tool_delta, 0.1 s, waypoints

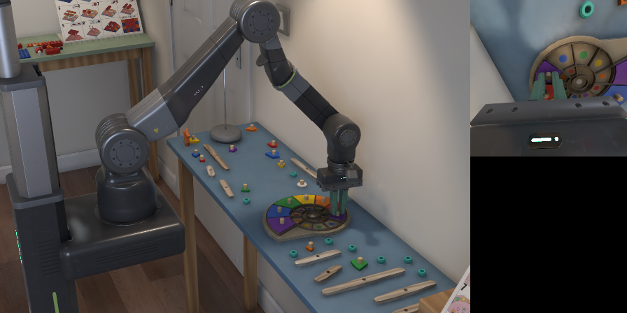R 258 944 1614, 0 100 0, -96 0 -28, 12. Base. Camera 981, -1 44 90, 100 2 0

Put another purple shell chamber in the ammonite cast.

R500500500500500501507 B500499500
